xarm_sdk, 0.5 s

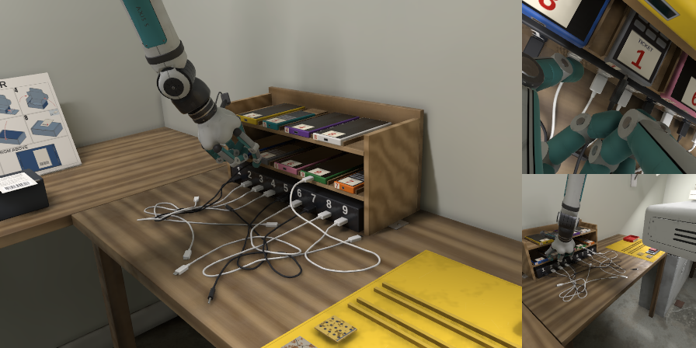R 659 190 89, 54 -2 -84, -18 -98 -10, 45, tips 0 -48 146, -21 7 90, 17 23 147, 15 1 114, 9 -7 116. Base. Camera 165 -793 459, 45 83 -34, 86 -50 -7
arm.set_servo_cartesian([658.7, 190.0, 88.6, -173.4, -32.2, -14.2])
arm.set_gripper_position(241)
arm.move_thumb(0.0, -47.9, 146.2)
arm.move_index(-21.2, 6.8, 90.1)
arm.move_middle(16.8, 23.2, 146.8)
arm.move_ring(14.6, 1.4, 114.1)
arm.move_little(9.2, -7.5, 116.0)
base.move(0.0, 0.0, 0.0)

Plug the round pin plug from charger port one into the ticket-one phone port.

arm.set_servo_cartesian([658.7, 190.1, 88.5, -173.3, -32.2, -14.2])
arm.set_gripper_position(134)
arm.move_thumb(0.0, -23.9, 146.2)
arm.move_index(-20.0, 6.5, 93.3)
arm.move_middle(11.8, 16.2, 146.8)
arm.move_ring(11.6, -13.5, 98.3)
arm.move_little(16.4, 4.9, 99.8)
